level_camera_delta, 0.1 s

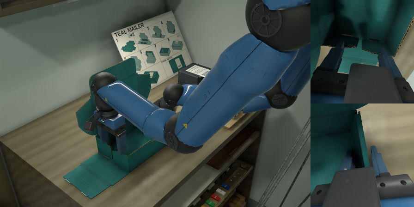R -6 741 1044, -29 84 46, 67 -17 72, 37. L -144 691 863, 3 100 5, 74 1 -68, 76. Base. Camera 774, -1 53 85, 100 1 0

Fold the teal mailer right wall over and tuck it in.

R498501502501500500477 L501516497499500499501 B500500499
